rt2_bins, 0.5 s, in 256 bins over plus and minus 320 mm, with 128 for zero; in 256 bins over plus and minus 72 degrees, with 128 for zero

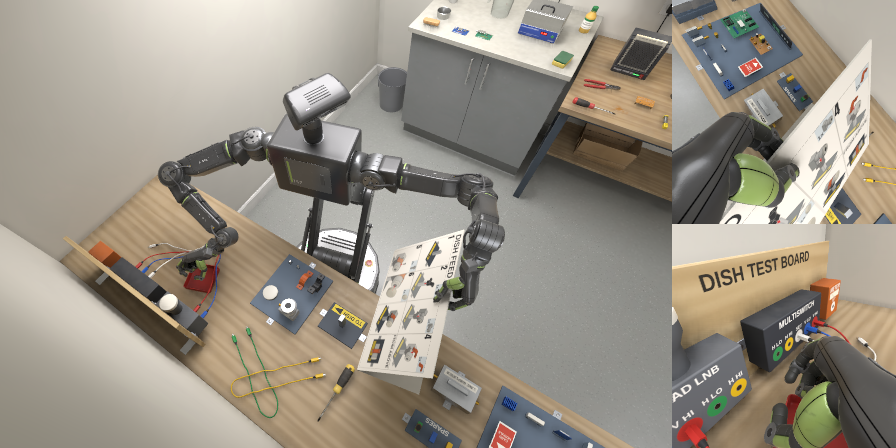R 496 -346 110, 67 -6 -74, 8 -99 15, 14, tips 18 26 106, 17 67 108, 7 44 74, -10 40 66, -21 39 59. L 414 503 404, 22 -66 -72, -49 -71 50, 0, tips 22 -46 121, 23 -59 124, 6 -52 122, -10 -43 56, -22 -42 51. Base. Camera 823 411 1364, -48 -22 -85, -33 94 -5

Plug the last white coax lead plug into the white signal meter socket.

0 105 85 135 132 130 109 217 128 128 128 128 128 128 128 128 128 128 128 128 128 128 128 128 128 128 128 128 128 255 128 128 128 128 128 128 128 128 128 128 128 128 128 128 128 128 128 128
